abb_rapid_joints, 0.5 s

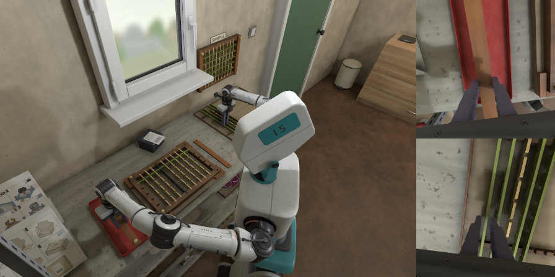R joints 79 92 -81 75 -89 88 12, 340 -659 53, 1 0 -100, -49 -87 -1, 18. L joints 108 16 -125 48 -57 82 -6, 620 208 111, 0 0 -100, -50 -87 0, 29. Torso joints 314. Base. Camera 136 623 1147, 17 -70 -69, -96 -26 2
T_ROB_R: MoveAbsJ [79.3,92.2,-81.1,75.0,-88.9,88.1,12.0], vmax, fine, tool0;
T_ROB_R: g_MoveTo 18.3;
T_ROB_L: MoveAbsJ [108.4,16.4,-124.6,48.2,-57.5,81.6,-5.8], vmax, fine, tool0;
T_ROB_L: g_MoveTo 29.1;
Set_torso [313.6];
Set_base [0.0,0.0,0.0];

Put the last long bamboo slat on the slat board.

T_ROB_R: MoveAbsJ [81.0,93.5,-75.0,92.5,-89.1,95.9,13.9], vmax, fine, tool0;
T_ROB_L: MoveAbsJ [108.5,16.4,-124.6,48.3,-57.5,81.6,-5.8], vmax, fine, tool0;
T_ROB_L: g_MoveTo 0.4;
Set_base [-0.2,0.1,0.0];
